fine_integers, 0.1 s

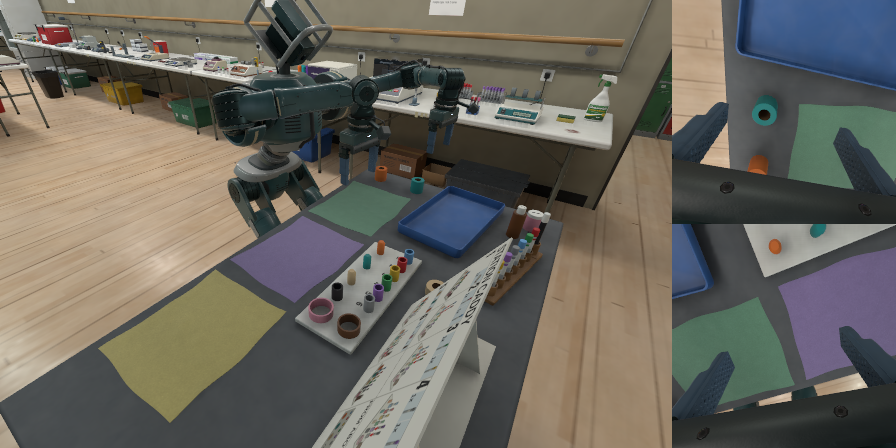R 494 -155 960, 0 0 -100, -1 -100 0, 103. L 523 238 943, 0 0 -100, -1 -100 0, 104. Base. Camera 1000 -808 1333, -56 62 -55, 74 67 1
49421,-15544,95957,31416,-88,10,10350,52332,23795,94269,-31416,83,-2,10361,0,0,0

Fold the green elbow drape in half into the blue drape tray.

48999,-15394,95357,31406,-773,10,10050,51833,23592,93769,-31406,768,-2,10061,0,0,0
